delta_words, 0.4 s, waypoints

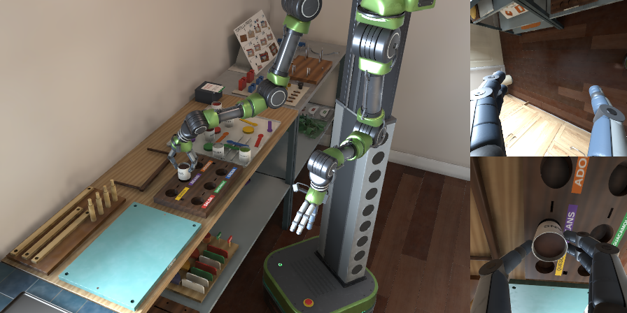R -216 1212 1712, 1 100 0, 97 -1 -24, 44, tips 0 -31 145, 12 31 146, -12 31 147. L 229 1139 1259, -35 83 -43, 43 55 72, 126, tips 0 75 145, 12 -74 147, -12 -74 147. Base. Camera 1305, 0 56 83, 100 0 0

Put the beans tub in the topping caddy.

R right 1 down 11 away 2 close 14t500509498i500491499m500491498 L right 0 tipaway 0 B500500500
